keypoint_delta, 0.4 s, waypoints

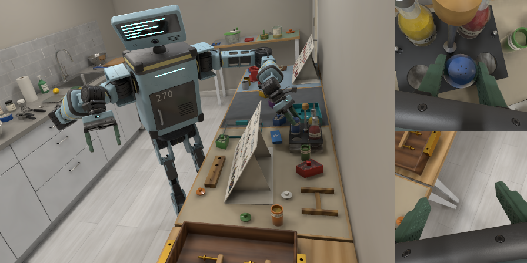R -433 484 958, 16 77 -62, -96 -1 -26, 90. L 363 694 1315, 45 81 -37, -63 0 -78, 41. Base. Camera 1682, -8 45 89, 98 17 0

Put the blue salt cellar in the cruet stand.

R499501502501498497501499497 L501509501503500505495501495 B501499500
